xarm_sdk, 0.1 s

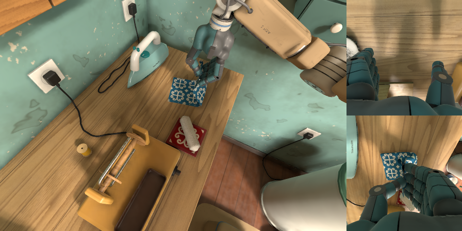R 522 -536 131, 6 2 -100, -98 -20 -6, 0, tips 0 -9 177, 43 11 183, 14 11 183, -14 11 183, -43 11 183. L 661 242 78, 2 0 -100, -1 -100 0, 156, tips 0 97 180, 43 -93 183, 14 -93 183, -14 -93 183, -43 -93 183. Camera 443 -73 558, 17 -48 -86, -89 -44 7
right.set_servo_cartesian([522.1, -535.6, 131.3, -176.3, 0.4, -78.5])
right.set_gripper_position(0)
right.move_thumb(0.0, -8.8, 177.5)
right.move_index(42.7, 11.3, 182.9)
right.move_middle(14.2, 11.3, 182.9)
right.move_ring(-14.2, 11.3, 182.9)
right.move_little(-42.7, 11.3, 182.9)
left.set_servo_cartesian([660.9, 241.6, 77.9, 179.9, -1.3, -0.3])
left.set_gripper_position(850)
left.move_thumb(0.0, 96.6, 180.2)
left.move_index(42.7, -93.4, 183.4)
left.move_middle(14.2, -93.4, 183.4)
left.move_ring(-14.2, -93.4, 183.4)
left.move_little(-42.7, -93.4, 183.4)

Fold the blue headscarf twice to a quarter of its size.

right.set_servo_cartesian([518.9, -536.7, 135.6, -176.4, 0.4, -77.9])
right.move_thumb(0.0, -7.6, 177.2)
right.move_index(42.7, 9.7, 182.4)
right.move_middle(14.2, 9.7, 182.4)
right.move_ring(-14.2, 9.7, 182.4)
right.move_little(-42.7, 9.7, 182.4)
left.set_servo_cartesian([660.8, 241.4, 77.9, 179.9, -1.3, -0.3])
